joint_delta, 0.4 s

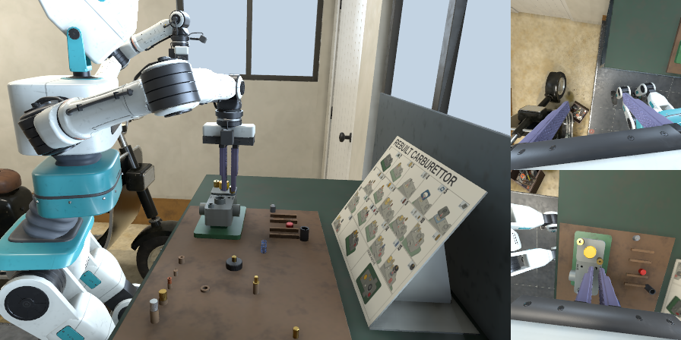R joints 113 36 -104 105 -72 85 -8, 434 -142 123, 0 0 -100, 96 -29 0, 13. L joints 169 66 -136 98 -59 115 -153, 336 414 318, 0 0 -100, 0 -100 0, 128. Torso joints 298. Base. Camera 293 -1062 455, 21 93 -29, 98 -22 2

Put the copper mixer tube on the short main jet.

R532625496599500527477503 L500501500500500500500500 B500500500
